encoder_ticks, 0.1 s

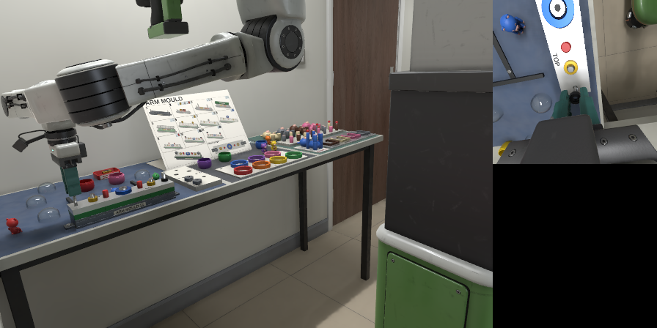R joints -97 80 92 85 -80 -87 95, 651 405 896, 0 0 -100, -99 -11 0, 19. Torso joints 408. Base. Camera -297 473 1171, 82 -51 -27, -54 -84 -7
946,2959,3097,3013,1133,1059,3132,19,408,0,0,2048

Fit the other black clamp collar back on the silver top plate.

946,2950,3103,3011,1141,1066,3133,0,408,0,0,2048
